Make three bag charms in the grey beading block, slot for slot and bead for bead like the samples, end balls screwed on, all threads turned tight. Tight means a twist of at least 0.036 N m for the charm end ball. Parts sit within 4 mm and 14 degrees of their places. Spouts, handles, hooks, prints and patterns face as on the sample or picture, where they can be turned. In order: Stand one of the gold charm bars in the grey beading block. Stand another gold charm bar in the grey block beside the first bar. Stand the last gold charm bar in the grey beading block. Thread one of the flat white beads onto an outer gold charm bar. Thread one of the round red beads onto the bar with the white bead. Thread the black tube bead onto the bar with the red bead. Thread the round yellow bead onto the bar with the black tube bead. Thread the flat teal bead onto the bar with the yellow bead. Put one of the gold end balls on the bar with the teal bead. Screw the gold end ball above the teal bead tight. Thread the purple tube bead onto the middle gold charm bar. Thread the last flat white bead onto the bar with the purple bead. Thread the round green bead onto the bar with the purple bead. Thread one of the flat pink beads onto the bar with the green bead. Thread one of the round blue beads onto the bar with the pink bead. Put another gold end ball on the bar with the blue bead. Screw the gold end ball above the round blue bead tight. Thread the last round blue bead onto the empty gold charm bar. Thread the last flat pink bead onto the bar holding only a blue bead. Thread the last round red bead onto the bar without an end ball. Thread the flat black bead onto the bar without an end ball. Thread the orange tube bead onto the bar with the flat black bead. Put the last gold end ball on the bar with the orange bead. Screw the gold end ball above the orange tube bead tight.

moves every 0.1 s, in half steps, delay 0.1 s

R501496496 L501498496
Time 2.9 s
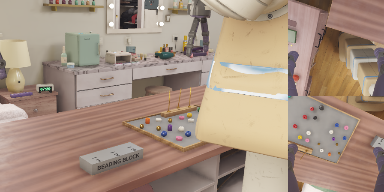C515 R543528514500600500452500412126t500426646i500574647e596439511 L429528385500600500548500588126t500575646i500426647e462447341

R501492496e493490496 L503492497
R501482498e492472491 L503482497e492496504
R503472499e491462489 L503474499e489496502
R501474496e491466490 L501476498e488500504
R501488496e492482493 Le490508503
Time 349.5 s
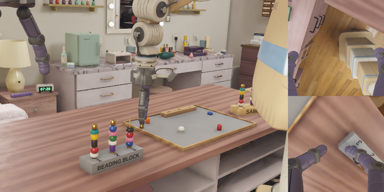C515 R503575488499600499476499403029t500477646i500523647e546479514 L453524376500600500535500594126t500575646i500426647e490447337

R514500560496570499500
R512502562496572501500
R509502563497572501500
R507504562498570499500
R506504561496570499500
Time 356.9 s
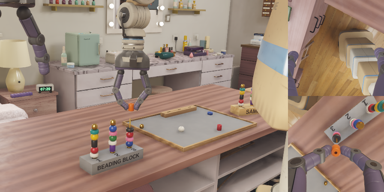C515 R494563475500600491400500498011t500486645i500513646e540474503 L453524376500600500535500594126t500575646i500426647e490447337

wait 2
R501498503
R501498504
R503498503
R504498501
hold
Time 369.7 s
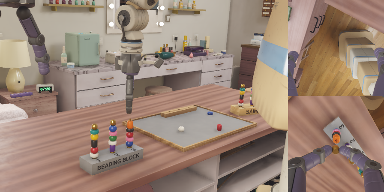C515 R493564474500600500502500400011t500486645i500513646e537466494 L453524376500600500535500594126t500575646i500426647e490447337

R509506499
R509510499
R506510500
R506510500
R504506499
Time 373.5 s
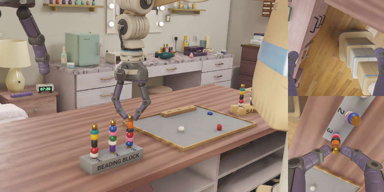C515 R494570474500600500406500534017t500482646i500516646e537481499 L453524376500600500535500594126t500575646i500426647e490447337

Ri500502500
R504498499500496500500t500499500i500502500
R504498499500474500500
R504498501500448500500e496486492
R504496501500420500500
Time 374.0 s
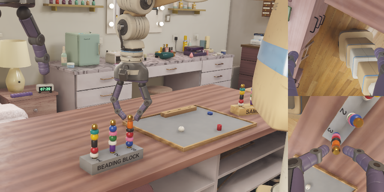C515 R494570474500600500402500521022t500480646i500519646e537481498 L453524376500600500535500594126t500575646i500426647e490447337

R504496501500400500500
R504496499500390500500
R504496501500390500500e497476486
R504498501500388500500
R504496499500390500500
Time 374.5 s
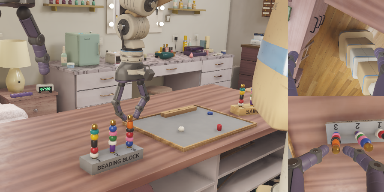C515 R494570474500600500432500427022t500480646i500519646e537473496 L453524376500600500535500594126t500575646i500426647e490447337

R504496499500388500500
R504498501500388500500
R504498501500386500500e498494493
R504498501500390500500e499502497
R504498501500388500500e498508499
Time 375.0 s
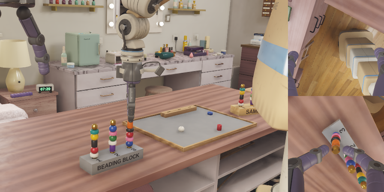C515 R494570474500600500529500404022t500480646i500519646e537470495 L453524376500600500535500594126t500575646i500426647e490447337

R502496501500388500500e497510497
R503496499500388500500
R504498499500388500500e498502495
R504498499500390500500e498508499
R504498501500388500500
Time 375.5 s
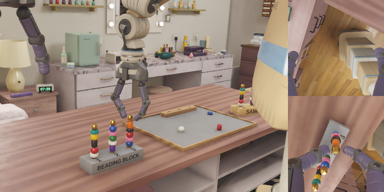C515 R494570474500600500597500476022t500480646i500519646e537470495 L453524376500600500535500594126t500575646i500426647e490447337

R504498501500388500500e498502495
R503496499500388500500e498504495
R504498501500388500500e499504497
R504498501500390500500e499504497
R504496501500408500500e498508499
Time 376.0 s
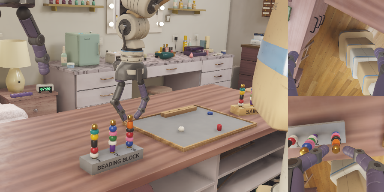C515 R494570474500600500572500570022t500480646i500519646e537470495 L453524376500600500535500594126t500575646i500426647e490447337

R503496499500430500500
R503498499500462500500
hold
hold
Rt500504500i500496500
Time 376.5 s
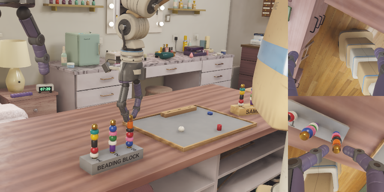C515 R494570474500600500545500589022t500480646i500519646e536470494 L453524376500600500535500594126t500575646i500426647e490447337

R503498503
Rt500504500i500496500
Rt500504500i500495500
Rt500502500i500497499
Rt500505498i500492497
R504496501500504500500
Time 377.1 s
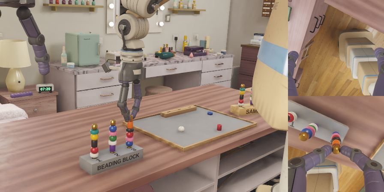C515 R494570474500600500546500589012t500485646i500514646e536470495 L453524376500600500535500594126t500575646i500426647e490447337

R504496501500524500500t500505498
R504498499500550500500i500493498
R503498499499580502500
R502498501499600502500
R504496501500610500500
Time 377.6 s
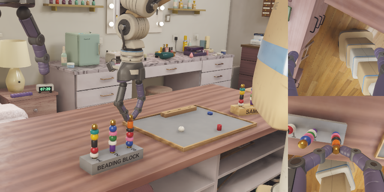C515 R494570474500600500573500568010t500486645i500513646e537472496 L453524376500600500535500594126t500575646i500426647e490447337

R504496501500612500500
R504498499500612500500
R503498499500614500500e498516495
R502498501500612500500
R504498501500610500500e497502497
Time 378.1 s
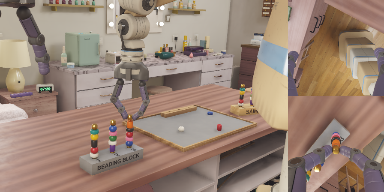C515 R494570474500600500596500472010t500486645i500513646e537478498 L453524376500600500535500594126t500575646i500426647e490446337

R506498502500612500500
R504496501500610500500e498498495
R504498501500612500500e498496495
R502496501500614500500
R504496499500614500500e498502495
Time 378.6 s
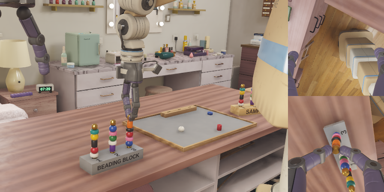C515 R493570475500600500526500403010t500486645i500513646e537478498 L453524376500600500535500594126t500575646i500426647e490447337

R506496502500614500500
R504498499500612500500e497500497
R506500500500614500500e498500495
R504496499500610500500e497498497
R504496499500614500500e497502497
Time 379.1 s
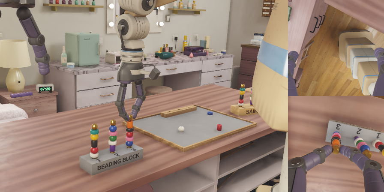C515 R494570474500600500423500436010t500486645i500513646e537478498 L453524376500600500535500594126t500575646i500426647e490446337

R504498501500614500500e497500497
R504498501500610500500
R504498499500592500500e496510499
R504498499500570500500
R504496499500538500500
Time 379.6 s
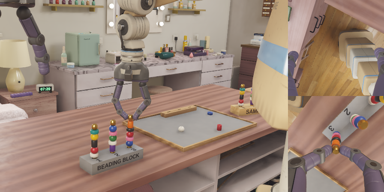C515 R494570474500600500403500524010t500486645i500513646e537479499 L453524376500600500535500594126t500575646i500426647e490446337

R504498499500512500500
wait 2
Rt500504499i500495498
Rt500501500i500498500
R504496501t500499500i500501500
Rt500497500i500503500
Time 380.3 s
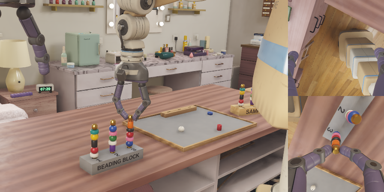C515 R494570474500600500406500534012t500485646i500514647e537480499 L453524376500600500535500594126t500575646i500426647e490446337

Rt500496500i500504500
hold
Ri500503500
Rt500499500i500502500
R504498499500498500500t500499500i500502500
R504498499500478500500
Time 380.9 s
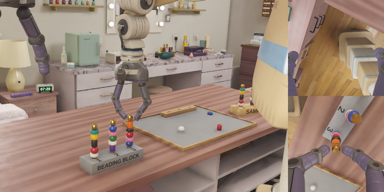C515 R494570474500600500406500534020t500481646i500518646e537480499 L453524376500600500535500594126t500575646i500426647e490446337

R503498499500450500500t500499500
R503496499499422502500
R504496499499404502500
R504496501500394500500e497476490
R503498499500394500500
